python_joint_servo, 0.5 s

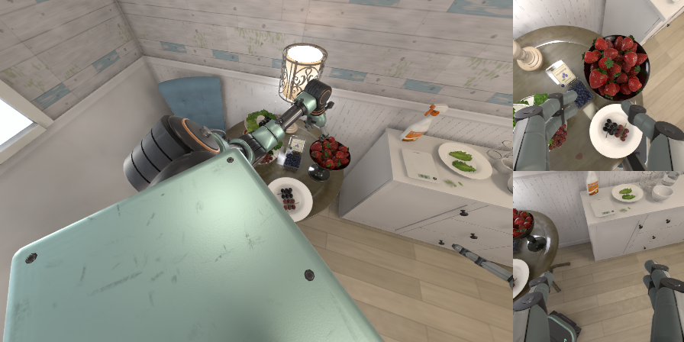R joints 21 17 100 36 -81 68, 635 -250 404, 59 32 -74, 48 -88 0, 126, tips 0 -75 146, 12 74 147, -12 74 147. L joints 31 23 79 25 -92 84, 631 390 344, 32 -4 -95, -4 -100 3, 63, tips 0 42 146, 12 -38 147, -12 -38 147. Torso joints 930. Camera 93 58 917, 28 45 -85, 84 -54 0
right.servo_j([0.360, 0.304, 1.751, 0.625, -1.416, 1.186])
right.gripper.move(0.126)
right.move_thumb(0.000, -0.075, 0.146)
right.move_index(0.012, 0.074, 0.147)
right.move_middle(-0.012, 0.074, 0.147)
left.servo_j([0.539, 0.403, 1.378, 0.431, -1.601, 1.466])
left.gripper.move(0.063)
left.move_thumb(0.000, 0.042, 0.146)
left.move_index(0.012, -0.038, 0.147)
left.move_middle(-0.012, -0.038, 0.147)
torso.move(0.930)

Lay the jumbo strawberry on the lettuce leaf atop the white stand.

right.servo_j([0.360, 0.305, 1.752, 0.627, -1.416, 1.186])
left.servo_j([0.562, 0.341, 1.268, 0.345, -1.484, 1.433])
left.gripper.move(0.067)
left.move_thumb(0.000, 0.043, 0.146)
left.move_index(0.012, -0.041, 0.147)
left.move_middle(-0.012, -0.041, 0.147)
